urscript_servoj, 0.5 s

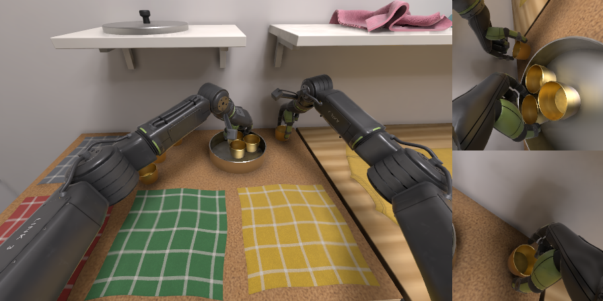R joints 82 27 -59 49 -122 69 -162, 715 -255 841, 0 5 -100, 100 1 0, 48, tips 15 4 124, 15 90 125, 6 44 74, -10 40 66, -22 39 59. L joints 85 0 -70 50 67 -58 -31, 673 -71 848, 41 15 -90, -34 94 0, 36, tips 13 -12 124, 15 -80 125, 6 -45 62, -10 -43 56, -22 -42 51. Torso joints 240. Base. Head -3 38. Camera 110 -6 1222, 79 -4 -62, -5 -100 0
servoj([1.4358, 0.4630, -1.0365, 0.8486, -2.1279, 1.2021, -2.8333]) # right
rq_move(126) # right
set_thumb([0.015, 0.004, 0.124]) # right
set_index([0.015, 0.090, 0.125]) # right
set_middle([0.006, 0.044, 0.074]) # right
set_ring([-0.010, 0.040, 0.066]) # right
set_little([-0.022, 0.039, 0.059]) # right
servoj([1.4836, 0.0029, -1.2188, 0.8656, 1.1777, -1.0107, -0.5432]) # left
rq_move(160) # left
set_thumb([0.013, -0.012, 0.124]) # left
set_index([0.015, -0.080, 0.125]) # left
set_middle([0.006, -0.045, 0.062]) # left
set_ring([-0.010, -0.043, 0.056]) # left
set_little([-0.022, -0.042, 0.051]) # left
set_torso([0.240])
set_base([0.000, 0.000, 0.0000])
set_head([-0.0519, 0.6631])

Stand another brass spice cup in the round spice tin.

rq_move(127) # right
set_thumb([0.015, 0.003, 0.124]) # right
set_index([0.015, 0.091, 0.125]) # right
set_ring([-0.010, 0.041, 0.065]) # right
set_little([-0.021, 0.039, 0.059]) # right
rq_move(147) # left
set_thumb([0.015, -0.009, 0.124]) # left
set_index([0.015, -0.085, 0.125]) # left
set_middle([0.006, -0.044, 0.067]) # left
set_ring([-0.010, -0.041, 0.058]) # left
set_little([-0.022, -0.042, 0.053]) # left
